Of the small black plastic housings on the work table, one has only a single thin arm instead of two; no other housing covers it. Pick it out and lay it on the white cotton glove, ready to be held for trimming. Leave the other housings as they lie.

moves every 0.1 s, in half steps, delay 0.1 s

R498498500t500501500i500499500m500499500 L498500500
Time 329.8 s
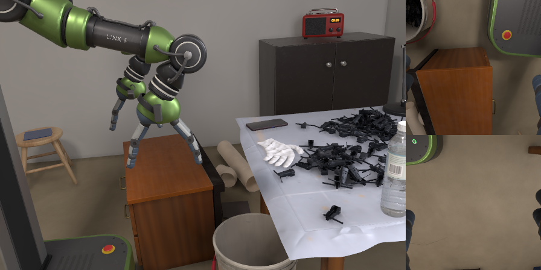C521 R476581426500600500600500508126t500425646i512574647m488574647e413492426 L443589513500600500400500492126t500575645i512426647m488426647e386495535

R502498500500496500500t500509500i500491500m500491500 L502498504502502498500
R508498502498488500500t500512500i500488500m500488500 L509496512504506498500
R516496503496480502500t500511499i500489499m500489499 L515496521508510494500
R524496505494470502500t500510499i500490499m500490499 L524494531512514491500
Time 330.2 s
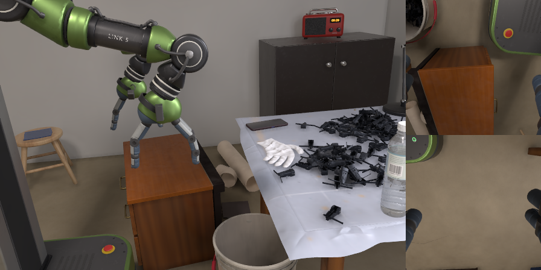C521 R477581426500600500599500512111t500435646i512563647m488563647e414492426 L444589514501600501400501494126t500575645i512426647m488426647e386495535

R532494504494464504500t500511500i500489500m500489500 L528494539516518491500
R536494504492458504500t500512500i500488500m500488500 L532492544517522489500
R538492504492456504500t500505501i500496501m500496501 L532494546519524489500
R538492504492454504500t500516500i500488500m500488500 L532494548519524487500
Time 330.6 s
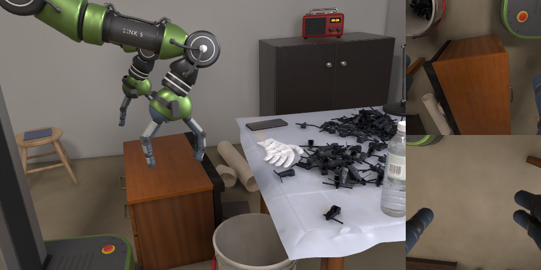C521 R482581427498600495594504533084t500449646i512550647m488550647e421490428 L450588521507599510400506505126t500575645i512426647m488426647e387495534

R538492504492454504500t500501500i500499500m500499500 L532492548519522489500
R538492506492454504500t500514498i500489499m500489499 L532492548519522489500
R538492506492456504500t500498500i500501500m500501500 L534492548519522489500
R538492506492456502500t500497500i500501500m500501500 L534494548519524487500
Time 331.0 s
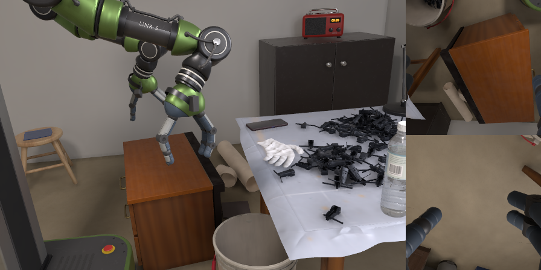C521 R489580427497599490582508557066t500459645i512542647m488542647e428487431 L456587530515597519403511520126t500575645i512426647m488426647e388495534

R538492504492454502500 L534492548519524487500
R536494504492454504500 L532494546519524487500
R536494504492454504500 L532492546519522487500
R538492504492456504500 L532494548519522489500
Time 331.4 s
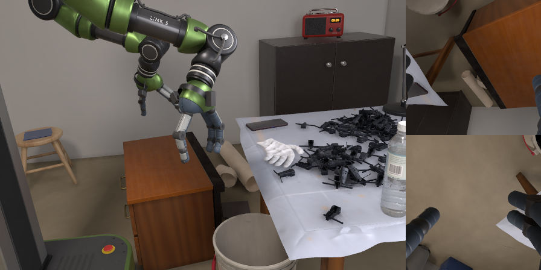C521 R496579428498599485563513577074t500454646i512545647m488545647e433484435 L462586538526593527408515535126t500575645i512426647m488426647e388495534

R538492506492454502500 L534492548519522489500
R538492504492454502500 L534494548519524489500
R536494504492454504500 L534492548519524487500
R538492504492456504500 L532494548519524487500
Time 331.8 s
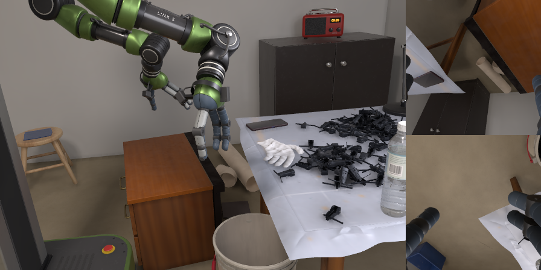C521 R503578429500598480539518590074t500454646i512545647m488545647e438481438 L469585547536587533414516549126t500575645i512426647m488426647e388495535

R538492504492456504500 L532492548519522487500
R536494504492454502500 L532494548517522487500
R536494504492454502500 L534492548517522487500
R536494504492454502500 L534494548519524487500
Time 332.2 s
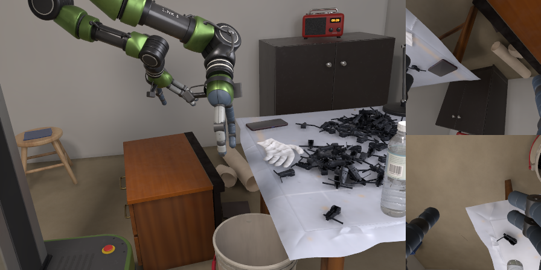C521 R510577429503597476513523596074t500454646i512545647m488545647e441479440 L475584556547581536423516562126t500575645i512426647m488426647e387495535

R536492504492454504500 L532492548519524489500
R536492504492454504500 L532494548519524489500
R538492504492454504500 L534492548519522487500
R538492504492456502500 L534494548519522487500
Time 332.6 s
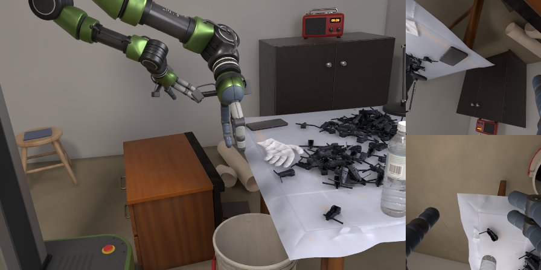C521 R517576430508596473486528595074t500454646i512545647m488545647e441478441 L481583564557573537434513574126t500575645i512426647m488426647e387495536

R538492504494456502500 L534492548519522487500
R536494504494454502500 L532494548519522487500
R536494502492454504500 L532492548519522487500
R536492502492454504500 L532492548519524487500
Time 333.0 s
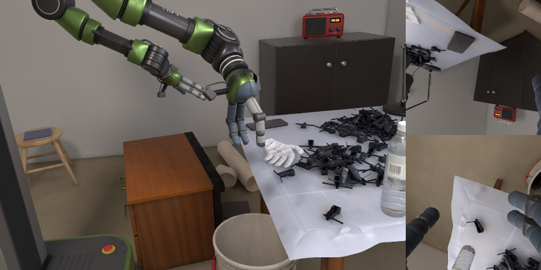C521 R524575431513595472460531586074t500454646i512545647m488545647e441478441 L488582573567564537446509583126t500575645i512426647m488426647e388495536

R534492502492458504500 L532492546517522489500
R530494503494460502500 L530494543515520489500
R524496501496468502500 L524496535514516491500
R518496501496476500500 L517496525510512494500
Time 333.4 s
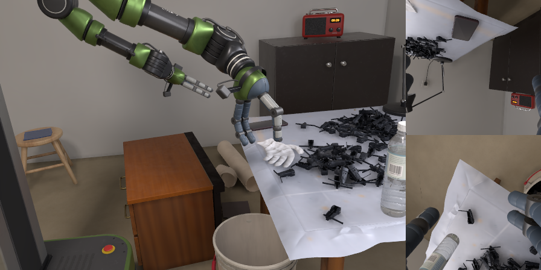C521 R530574432517594472439533572074t500454646i512545647m488545647e441479441 L494581581576556534457503590126t500575645i512426647m488426647e391495537

R512494499498484500500 L509496516508508496500
hold
hold
R498498500 L498498500
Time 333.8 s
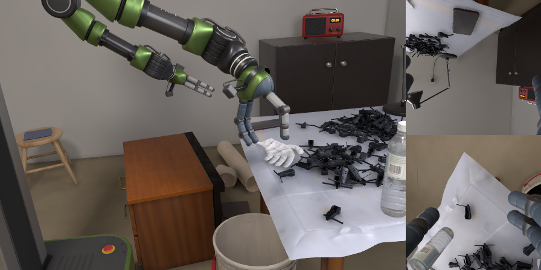C521 R533574432519594472433534566074t500454646i512545647m488545647e440480440 L496580584578553532462500592126t500575645i512426647m488426647e394495538

hold
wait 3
R496496498
L498496498
hold
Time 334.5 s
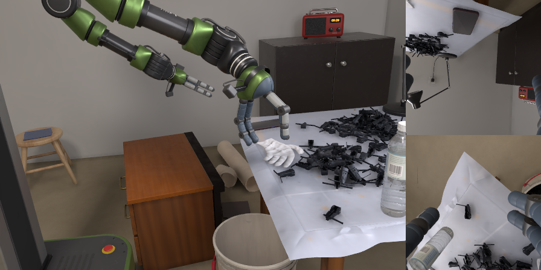C521 R533574432520594472433534566074t500454646i512545647m488545647e440480440 L496580584578553533462500592126t500575645i512426647m488426647e394494538

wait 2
L498498500
hold
R498496500
Re496510498 Le496508500
Re490518498
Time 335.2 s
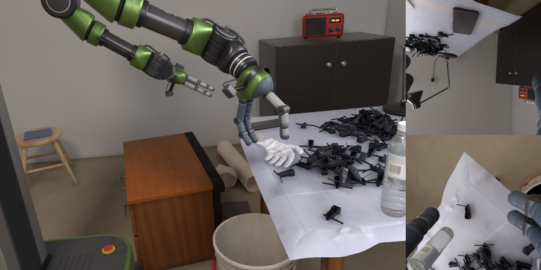C521 R532573432520594472433534566074t500454646i512545647m488545647e439480440 L496580584578553533462500592126t500575645i512426647m488426647e393495538

Re488524497
Re488524497
Re488526497 Le486520499
Re488530497 Le484522497
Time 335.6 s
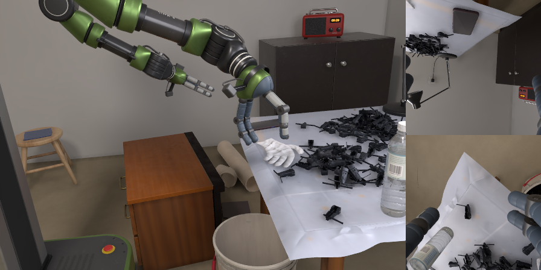C521 R532573432520594472433534566074t500454646i512545647m488545647e437484439 L496580584578553533462500592126t500575645i512426647m488426647e391497538

R498498498e486532497 Le482526497
Re486536497 Le482528497
Re484538497 L498496500e482532497
Re484542497 Le480534497
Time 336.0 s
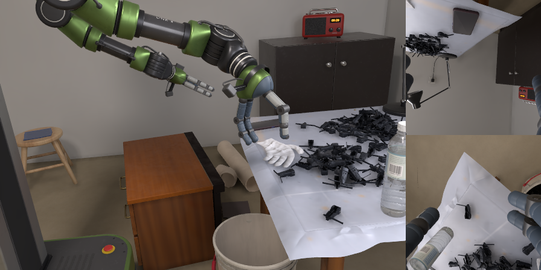C521 R532573432520594472433534566074t500454646i512545647m488545647e434490438 L496580584578553533462500592126t500575645i512426647m488426647e388501537

Re484544497 Le480536497
Re486546497 Le480538497
Re486548497 Le480542497
Re488550497 Le480544497
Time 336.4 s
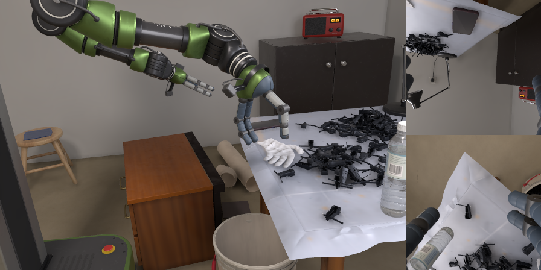C521 R532573432520594472433534566074t500454646i512545647m488545647e431497437 L496580584578553533462500592126t500575645i512426647m488426647e384508537

Re488550497 Le482546497
Re490552496 Le482546497
Re490554498 Le482548497
Re492554498 Le484550497
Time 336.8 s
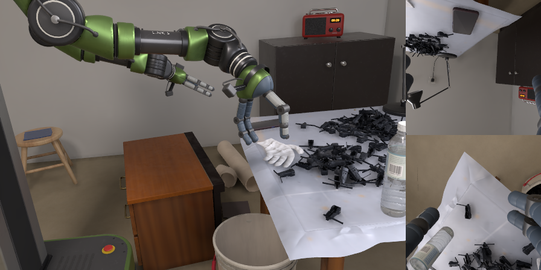C521 R532573432520594472433534566074t500454646i512545647m488545647e428506437 L495580584578553533462500592126t500575645i512426647m488426647e380515536

Re494554498 Le484550497
Re496554498 Le486550499
Re496554500 Le488552499
Re498554500 Le490552498
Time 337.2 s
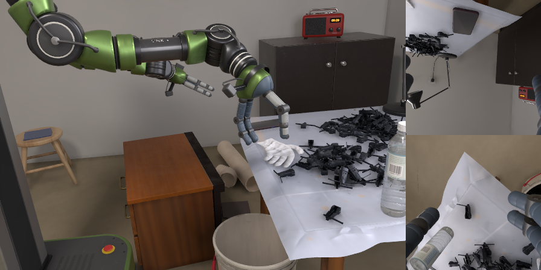C521 R532573432520594472433534566074t500454646i512545647m488545647e427516436 L495580584578553533462500592126t500575645i512426647m488426647e377524535

Re498554500 Le490552498
R498498500e500552500 Le492552498
Re502552500 Le494552498
Re504550502 Le494552498
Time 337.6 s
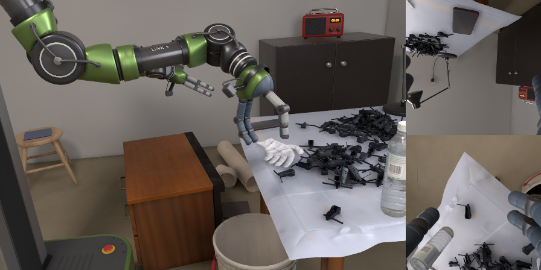C521 R532573432520594472433534566074t500454646i512545647m488545647e426525436 L495580584578553533462500592126t500575645i512426647m488426647e375533535

Re504550502 Le496552500
Re506550502 Le498552500
Re506550502 L500498500e500552500
Re508548502 Le500552500
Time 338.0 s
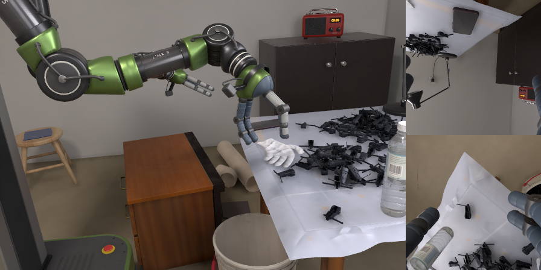C521 R532573432520594472433534566074t500454646i512545647m488545647e426534436 L495580584578553533462500592126t500575645i512426647m488426647e374542535

Re510548502 Le502552500
Re510548504 Le502552500
Re512548503 Le504552500
Re512546503 Le504552500
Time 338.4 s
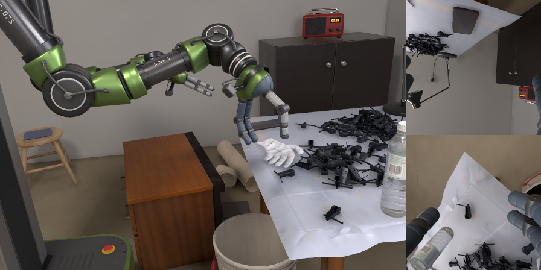C521 R532573432520594472433534566074t500454646i512545647m488545647e427543436 L496580584578553533462500592126t500575645i512426647m488426647e373551535

Re512546503 Le506552502
Re514544503 Le508552502
Re514544503 Le508552502
Re516544503 Le510552502
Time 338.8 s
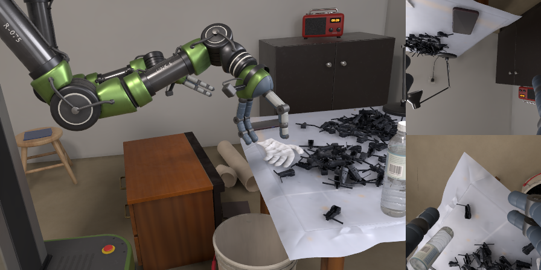C521 R532573432520594472433534566074t500454646i512545647m488545647e429551437 L496580584578553533462500592126t500575645i512426647m488426647e374560535

Re516544505 Le512552501
Re518542505 Le514552501
Re518542505 Le514552503
Re518542505 Le516552503
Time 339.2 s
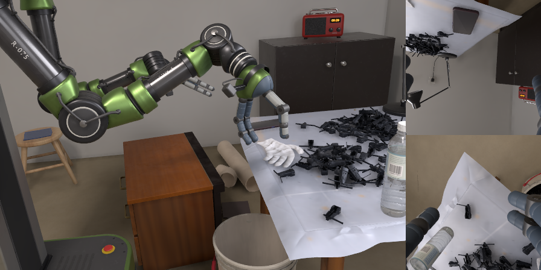C521 R532573432520594472433534566074t500454646i512545647m488545647e432558438 L496580584578553533462500592126t500575645i512426647m488426647e375569535

Re520540505 Le518552503
Re520540505 Le518552503
Re520540505 Le520552503
Re520536505 Le520550503
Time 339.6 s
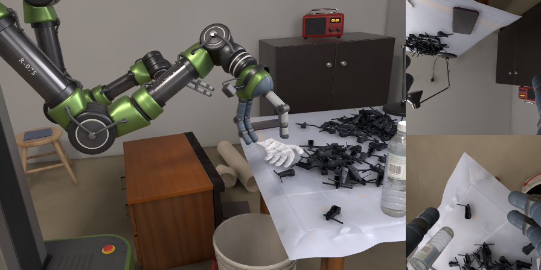C521 R532573432520594472433534566074t500454646i512545647m488545647e435566439 L496580584578553533462500592126t500575645i512426647m488426647e378578536

Re518532505 Le520544503
Re516528505 L498500498e518538503
Re514524503 Le518534503
R498500498e514522503 Le516530503
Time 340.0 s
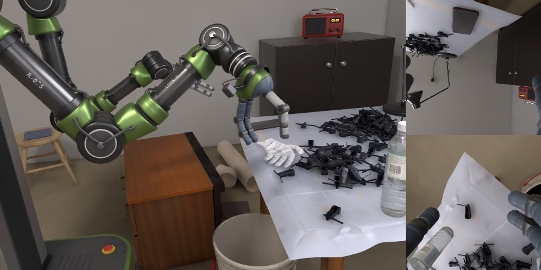C521 R532573432520594472433534566074t500454646i512545647m488545647e438571439 L496580584578553533462500592126t500575645i512426647m488426647e381586536

Re512520503 L498500500e516528503
Re512518503 Le516524503
R498500500e510516504 Le514522503
Re508512504
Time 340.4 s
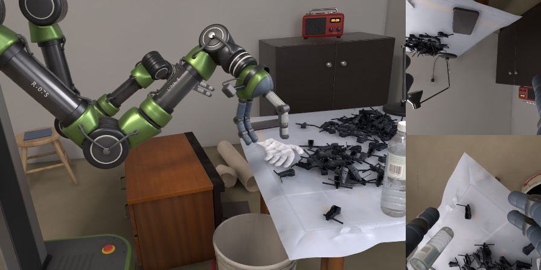C521 R532573432520594472433534566074t500454646i512545647m488545647e441575440 L495580584578553533462500592126t500575645i512426647m488426647e383591537

hold
Re506508502 Le510514502
hold
hold
